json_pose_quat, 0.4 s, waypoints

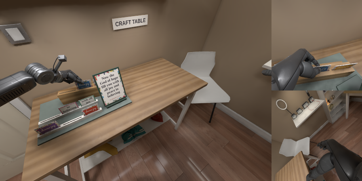R 429 -315 352, 84 25 -47, 4 -91 -42, 96, tips 15 -12 123, 21 106 124, 4 106 125, -13 107 122, -28 104 102. L 551 463 143, 36 -43 -83, -74 -67 3, 0, tips 15 -38 125, 16 -53 126, 7 -45 63, -10 -43 56, -22 -42 51. Base. Camera 119 20 537, 72 17 -67, 22 -98 -2
{"right": {"position": [0.429, -0.315, 0.352], "rotation": [0.197, -0.854, 0.086, -0.474], "gripper": 0.096, "thumb": [0.015, -0.012, 0.123], "index": [0.021, 0.106, 0.124], "middle": [0.004, 0.106, 0.125], "ring": [-0.013, 0.107, 0.122], "little": [-0.028, 0.104, 0.102]}, "left": {"position": [0.551, 0.463, 0.143], "rotation": [0.132, 0.874, -0.386, 0.264], "gripper": 0.000, "thumb": [0.015, -0.038, 0.125], "index": [0.016, -0.053, 0.126], "middle": [0.007, -0.045, 0.063], "ring": [-0.010, -0.043, 0.056], "little": [-0.022, -0.042, 0.051]}, "base": [0.000, 0.000, 0.000]}

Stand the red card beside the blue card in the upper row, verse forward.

{"left": {"position": [0.550, 0.462, 0.167], "gripper": 0.010, "thumb": [0.015, -0.029, 0.125], "index": [0.015, -0.065, 0.126], "middle": [0.007, -0.044, 0.072], "ring": [-0.010, -0.040, 0.063], "little": [-0.021, -0.039, 0.058]}, "base": [0.000, 0.000, -0.001]}
